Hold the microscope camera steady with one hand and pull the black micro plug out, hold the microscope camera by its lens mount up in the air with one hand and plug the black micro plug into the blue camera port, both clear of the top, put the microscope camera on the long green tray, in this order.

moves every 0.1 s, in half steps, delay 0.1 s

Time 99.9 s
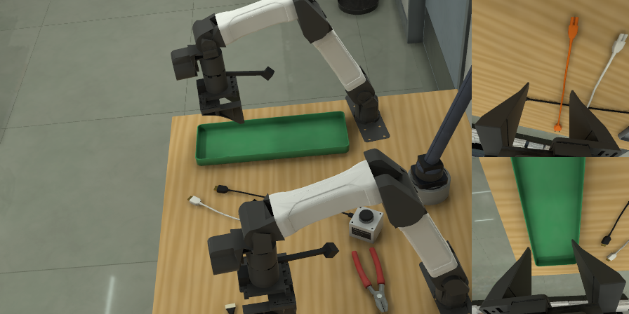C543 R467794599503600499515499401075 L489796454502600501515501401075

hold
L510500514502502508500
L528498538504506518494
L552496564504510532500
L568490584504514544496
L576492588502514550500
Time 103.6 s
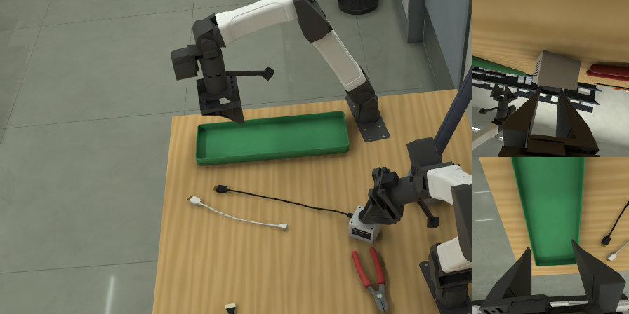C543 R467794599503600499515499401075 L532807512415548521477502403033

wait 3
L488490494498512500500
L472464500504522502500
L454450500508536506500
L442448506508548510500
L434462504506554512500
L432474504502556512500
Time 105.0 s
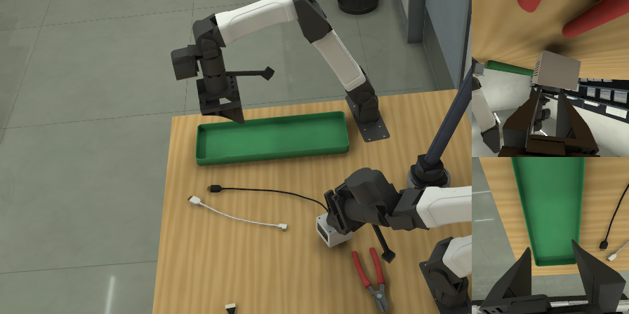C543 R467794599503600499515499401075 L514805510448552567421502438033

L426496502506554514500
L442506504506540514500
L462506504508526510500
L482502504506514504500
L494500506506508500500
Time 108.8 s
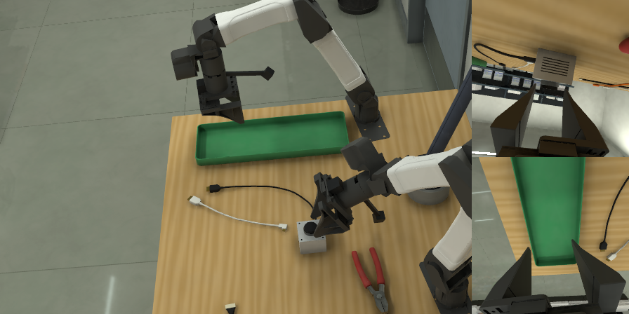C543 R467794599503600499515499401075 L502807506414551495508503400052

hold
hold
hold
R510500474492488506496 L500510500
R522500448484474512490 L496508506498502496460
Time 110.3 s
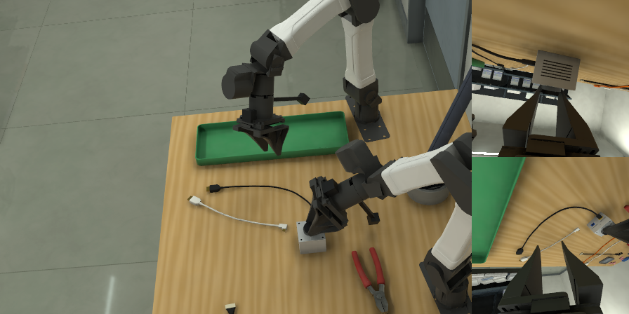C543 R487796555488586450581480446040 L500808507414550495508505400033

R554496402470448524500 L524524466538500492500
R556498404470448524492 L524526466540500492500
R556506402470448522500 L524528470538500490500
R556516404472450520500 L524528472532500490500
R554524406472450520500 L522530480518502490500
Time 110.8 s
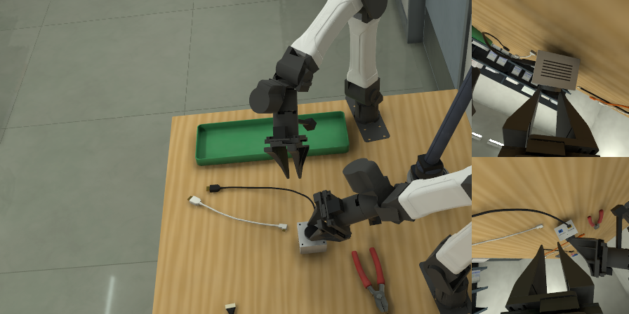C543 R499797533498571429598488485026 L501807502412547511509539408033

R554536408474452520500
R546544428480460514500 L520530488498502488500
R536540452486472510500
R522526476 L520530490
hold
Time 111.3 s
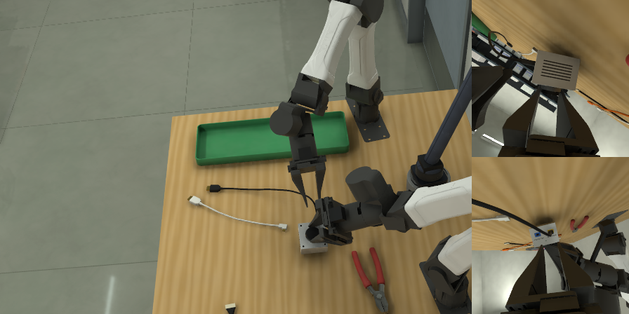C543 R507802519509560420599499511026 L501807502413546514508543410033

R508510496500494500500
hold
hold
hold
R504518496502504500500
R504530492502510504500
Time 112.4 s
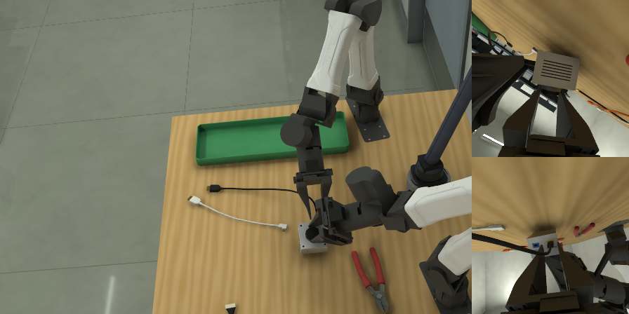C543 R507809515503560420600504507026 L501807502413546514508543410033

hold
R502508498
hold
R502506498502502500474
hold
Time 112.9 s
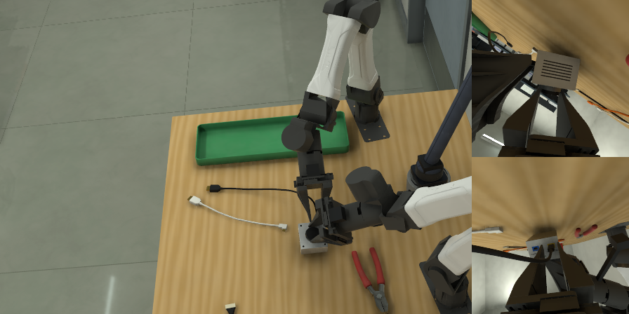C543 R507810514503559420600504507024 L501807501413546514508543410033

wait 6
R496512512506504498500 L530550470484498482500
R494516524510508498500 L538568450474494476500
R494522534516510496500 L548582440468494470500
R492526544520512496500 L556592432464492466500
R492530554522514494500 L558594430
R490532560524516494500 L562598426462492464500
R488536566528518492500 L576616408450492456500
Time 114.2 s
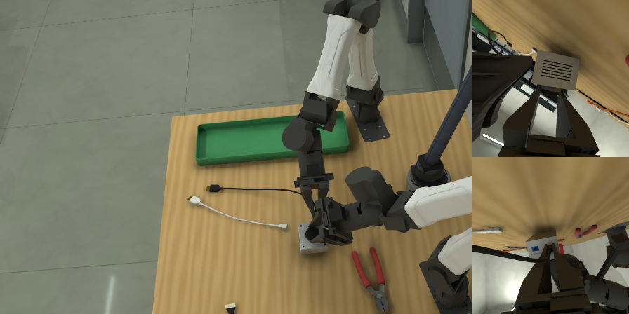C543 R507810515502560420600504505010 L501807501412546513509542410033

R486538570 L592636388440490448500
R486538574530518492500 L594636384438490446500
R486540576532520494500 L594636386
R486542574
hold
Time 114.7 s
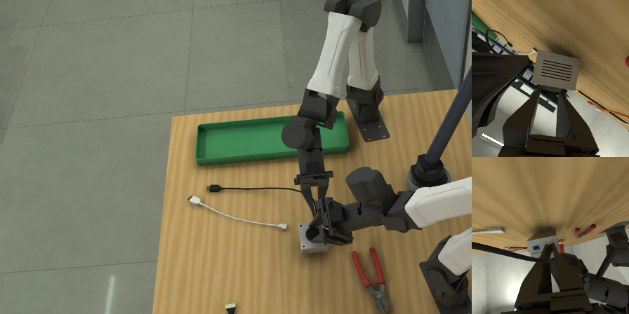C543 R506809517501562422600503503010 L501808500413547512509541409033

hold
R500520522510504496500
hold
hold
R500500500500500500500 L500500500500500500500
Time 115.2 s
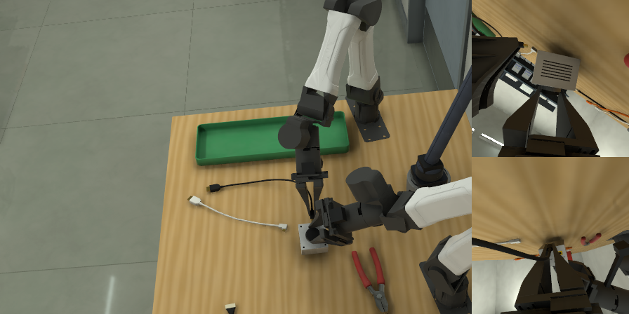C543 R504813523497568427600501498010 L501808500412547511510541409033

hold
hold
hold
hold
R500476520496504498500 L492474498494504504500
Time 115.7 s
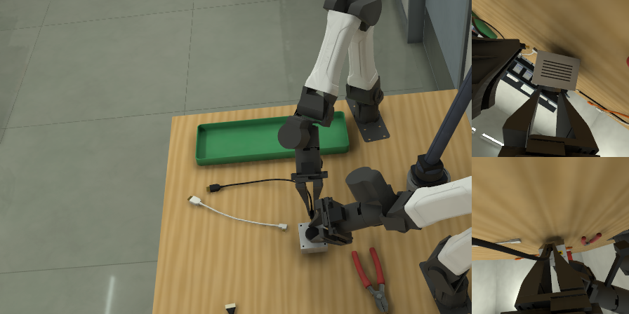C543 R505813522497568427600502498010 L501807502412546514509543410033

R502450536490510498500 L484442508492512510500
R504430536482518504500 L480420520492522514500
R504428522478522508500 L474408530494528516500
R502442516478526510500 L472414534494532516500
R502456516480528508500 L472426536494532514500
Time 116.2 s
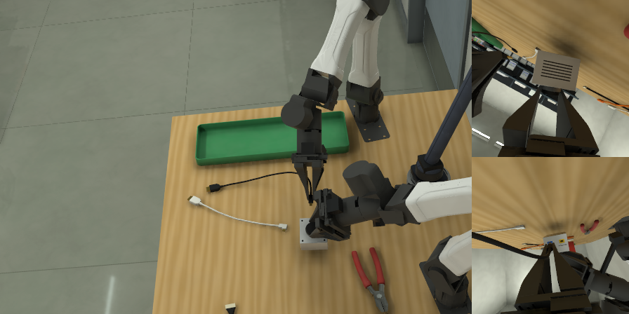C543 R504801527487559421599504487010 L501801503416549522495533406033

R508460518480526506500 L474434536494532514500
R506460516478526506500 L476438534494530514500
R504466514480522506500 L476444530496526512500
R502476506486518506500 L478448524498520512500
R498486490492510504500 L480456518502512512500
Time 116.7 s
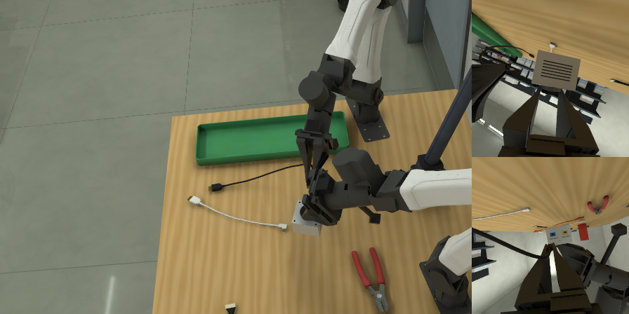C543 R505793531468546417594505467010 L499794509422550537471524407033

R492492476
R490496476
R492494480
hold
hold
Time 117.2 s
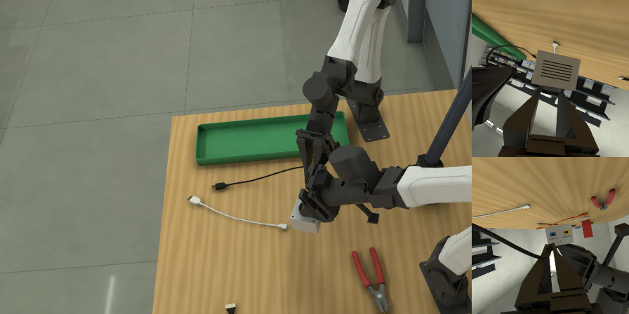C543 R504793529466546418593505464010 L499793510423550540468523408033

hold
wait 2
R494488490496500506500 L482452528516502512500
R492488490498498510500 L484438546524504514500
L484434552528506516500
R494492494500498508500 L486436548526506516500
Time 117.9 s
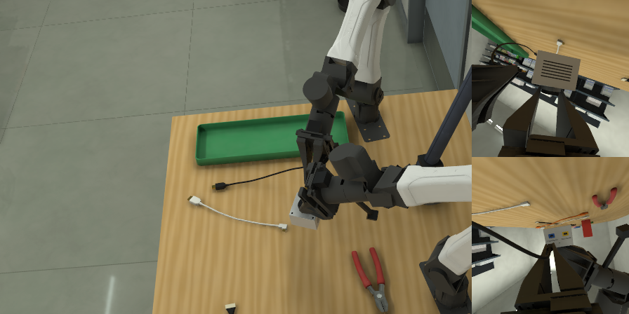C543 R504793528466545418593508465010 L499791513423548543467528410033

L486442536
L486450526
L484454520512502514500
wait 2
R492492494500500506500 L480452518510498516500
R490492496500502506500 L478450516508494520500
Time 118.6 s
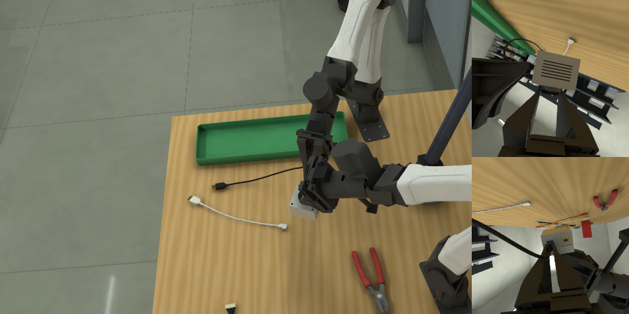C543 R503793528465545418593510466010 L499789516423545546466532412033

hold
R494490494498500506500
L482454516512500514500
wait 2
R492484490496500506500 L488454524514504512500
R490478488494502508500 L492452532516508512500
R488476486492502508500 L494448536518510512500
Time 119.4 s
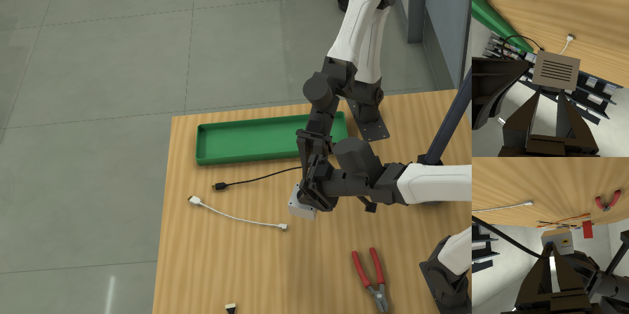C543 R503793529464545418593511465010 L499789516421543544467530410033

R490476484492500508500 L496446540520510512500
R492476484 L496440542522512514500
R494478484492498506500 L494436542524512516500
L494434544
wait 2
R492470476488498508500 L504416566532522518500
R490460470484496510500 L516396588542532520500
R488448462480496512500 L530374610552544520500
R486436454474494516500 L546352632562558522500
R484424446470494518500 L564332650572570524500
R482414440466492520500 L580314666578580524500
R482412438464492520500 L584308668580582526500
L582310668
R484422444468492518500 L568326654572572524500
R484432452472494516500 L550348634562560524500
R488448464480496512500 L528378604548544522500
R490466476486498508500 L506410570534526518500
R494482488494498504500 L490438536520510516500
R498494498500500502500 L478462504506496514500
R500502500502500500500 L476472490502490512500
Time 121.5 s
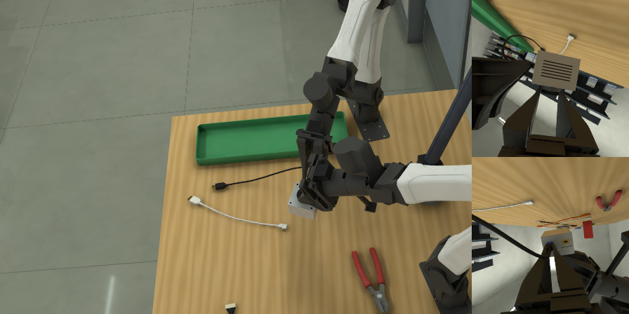C543 R503793529464545418593512465010 L499789516421543544467530410033

R500504504 L476478488500490510500
R500502502502500500500 L482478496504494508500
hold
hold
hold
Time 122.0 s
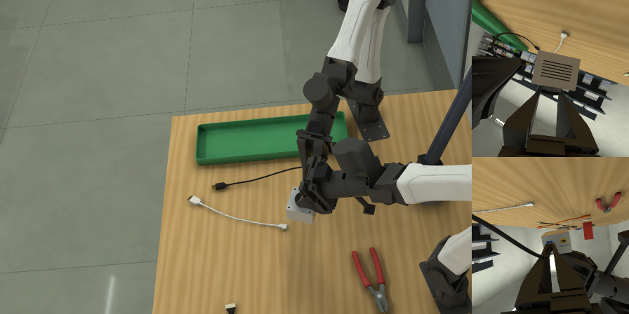C543 R503793529464546419593511465010 L497789513419544538471526408033

L494474514508500508500
L500474522512502506500
L500474524
L500474524512502506500
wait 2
L492476512
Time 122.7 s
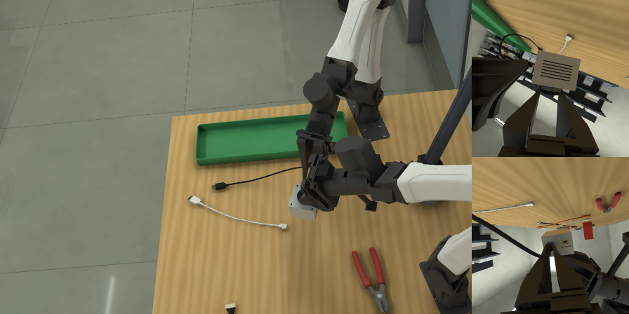C543 R503793529464546419593511465010 L499789516420544540470529409033

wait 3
R498496498500500502500 L494474516510502506500
R496490496498500502500 L498470524512506506500
R494488494496500504500 L500466530516508508500
R494486490 L500462536518510508500
R494484490494500504500 L502454542520514510500
R494484488 L502448548522516510500
R494482488 L502446548524516510500
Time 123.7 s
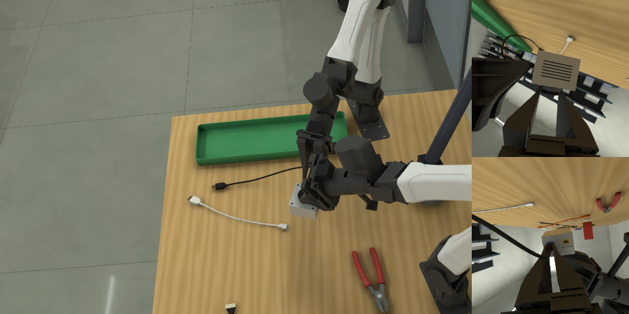C543 R503793529464546419593511465010 L499789517420544542469530410033

L502446548
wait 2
R492472478488496506500 L512424572534526514500
R490462470482494510500 L524402598546538516500
R488450462478490512500 L542378622556550516500
R488438454472488514500 L558354644568564518500
R486426446468488518500 L576332662576576520500
R484416440464488520500 L590312676582586522500
R482412438462490520500 L598306678584590522500
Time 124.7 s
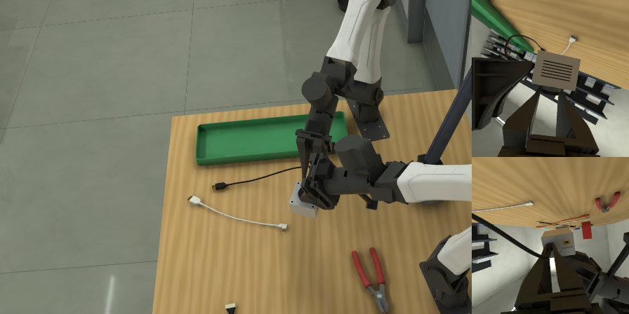C543 R503793529465545417594511467010 L500788519422542545467534412033

R484410438462490522500 L600304680584590522500
R482408436 L604300680586592522500
R482410438 L600304676584590522500
R484424448468492518500 L576332654572574520500
R488442458476494514500 L548364626558556518500
R490460470482494510500 L526398592542538516500
R492474480488496506500 L508426562530522514500
R494478482490496506500 L504432556528520514500
L504432556528520514500
hold
hold
R498488488494498504500 L498450534518510512500
R500496496498498502500 L490466512510500510500
R500506504502500500500 L484482490500492508500
R504512508504500498500 L480494474492486506500
R506514508 L480496472492486506500
L482496474
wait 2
R502508506504500498520 L486486490498492506500
R502504502502500500500 L490476502504498508500
L490474506506498508500
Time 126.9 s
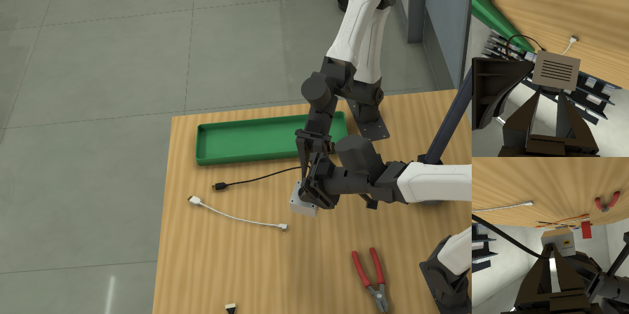C543 R502793529465545418594511467021 L499789517420543542469530410033

R500496504500500500500 L490474506
R506466518498498502500
R512436536496498502504
R502424574498506498500 L490474506506500508500
R482436604504514494505 L488472512
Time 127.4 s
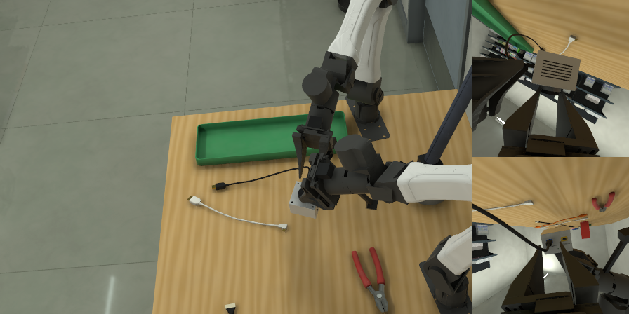C543 R504790532466545418594511467034 L499789517420543542469530410033

R470462628510522490500 L476458538508498514500
R466482636512524486505 L460444568508496516500
R466490638512524484500 L452442604506496516500
R464492640512522484505 L450446626502496514500
R462494638512522482500 L452454638500496512500
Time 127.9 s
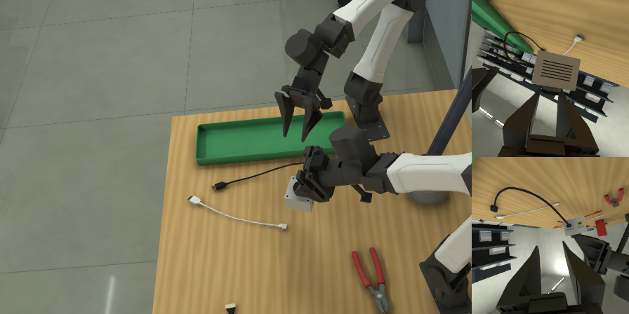C543 R496783564457556429587505450049 L495788527419545538471525408033

R462496636510522482500 L454458642500494510500
R462498636510524482500 L456462642500494508500
R464498638510524482505 L456466642500496508500
R468496640510522484500 L456468638500496508500
R470496640510522486500 L458470636498494508500
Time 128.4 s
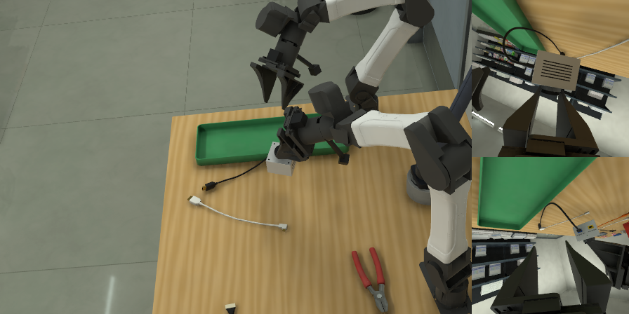C543 R487783596453569445575499434054 L486786556417546532473517405033

R472496644512522486500 L458470634498494508500
R472498644514524484505 L458472634498494506500
R470500646514524484500 L460490626498494506500
R472500644512524484500 L464510618498496506500
R478500620510518486500 L474528588500496506500
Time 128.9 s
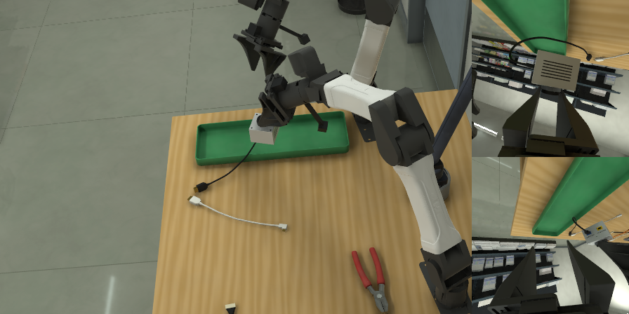C543 R480783626452578460563498422059 L478785581416547526475509404033

R484500594508514488500 L482532562502496506500
R492502556506508492500 L488516536
hold
hold
hold
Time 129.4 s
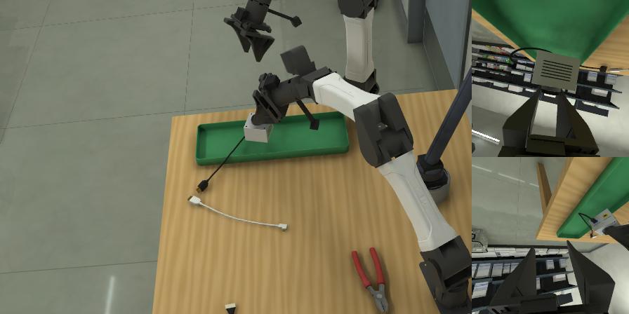C543 R476783644454583468555498416059 L475795593416548523476505403033

hold
L494502508504498504500
L496532504500500504500
L496544504498500504500
L496544502498500504500
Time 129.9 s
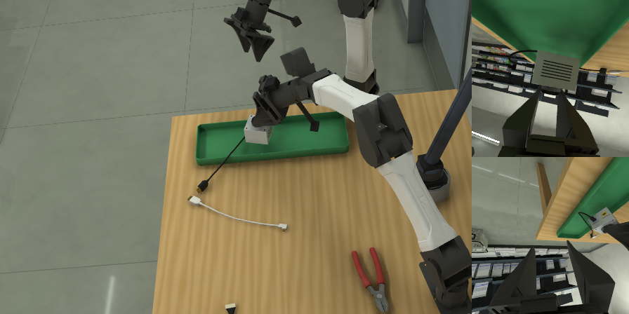C543 R476783644454583468555498416059 L475798593416549523476504403033

L494538502
L494536500500498504500
L496530504
L492526500
L494528498
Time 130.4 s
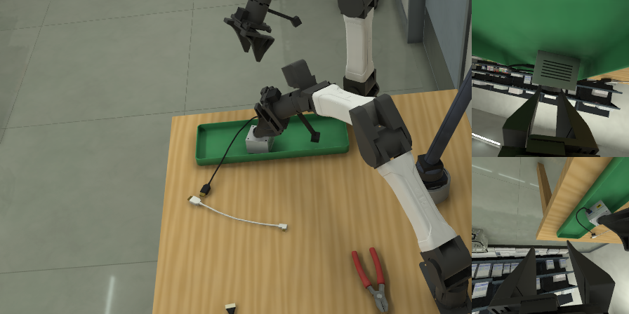C543 R476783644454583468555498416059 L475806593415548523475503403033

L498528498496500500500
hold
hold
L500522496496500500528
L498518496
L498518496
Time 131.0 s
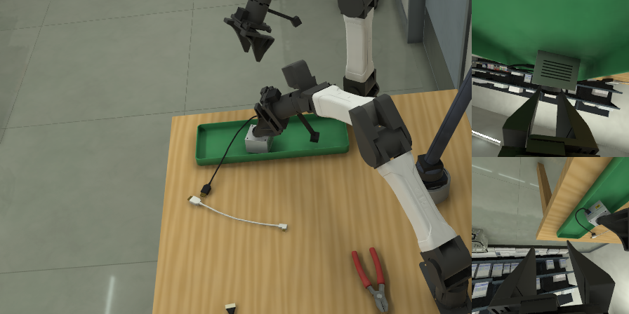C543 R476783644454583468555498416059 L475806593415547523475504403039

L502510498498500500500
L504468496502498502500
L514426496506498502505
L532406488504498502500
L548396486504498502506
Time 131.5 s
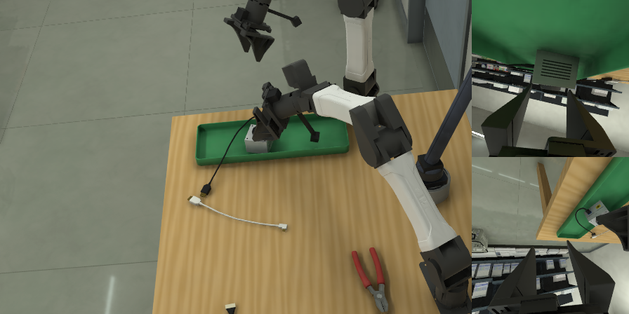C543 R476783644454583469555498416059 L476804592415548523476503403066

L558390488
L560390486506500504504
L550402488506500504500
L538422490506498504500
L522452494
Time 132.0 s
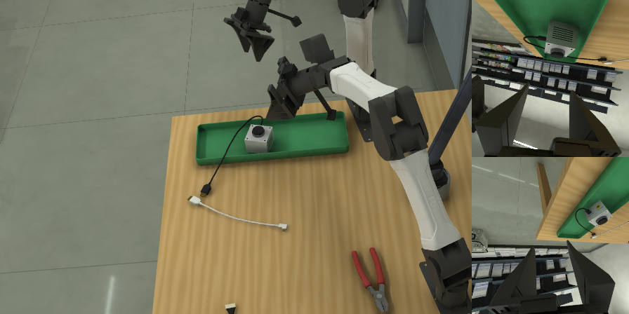C543 R476783644454583469555498416059 L487784590415546524475505403075

hold
L504474498
hold
hold
hold
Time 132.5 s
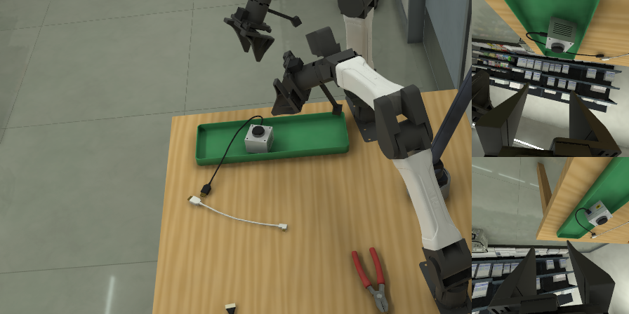C543 R476783644454583469555498416059 L489781589415546523476505403075

hold
hold
hold
hold
hold
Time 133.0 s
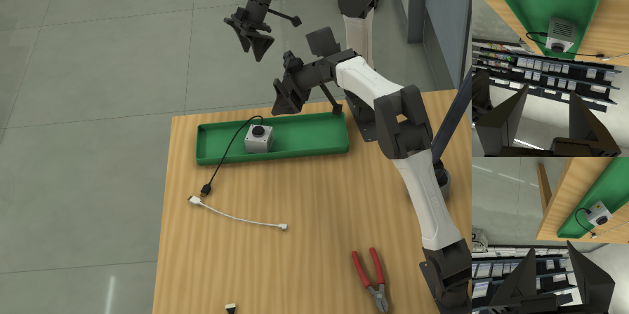C543 R476783644454583469555498416059 L489781589415546523476505403075

done
